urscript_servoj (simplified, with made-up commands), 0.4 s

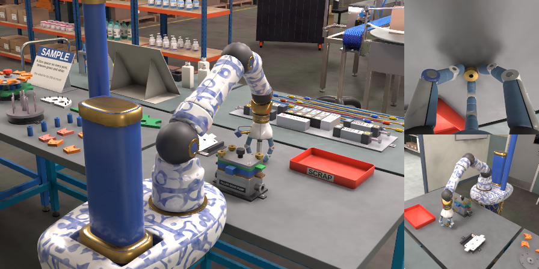R joints -4 55 10 76 -11 51 -15, 618 93 17, 0 0 -100, 86 51 0, 31, tips 0 -23 146, 20 12 146, -20 12 147. Torso joints 579. Base. Camera -877 -813 784, 73 57 -36, 62 -79 1
servoj([-0.0622, 0.9513, 0.1732, 1.3210, -0.1839, 0.8852, -0.2543])
rq_move(200)
set_thumb([0.000, -0.023, 0.146])
set_index([0.020, 0.012, 0.146])
set_middle([-0.020, 0.012, 0.147])
set_torso([0.579])
set_base([0.000, 0.000, 0.0000])

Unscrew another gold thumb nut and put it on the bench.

servoj([-0.0628, 0.9237, 0.1724, 1.3209, -0.1758, 0.9124, -0.2418])
rq_move(196)
set_thumb([0.000, -0.024, 0.146])
set_index([0.021, 0.012, 0.146])
set_middle([-0.021, 0.012, 0.147])
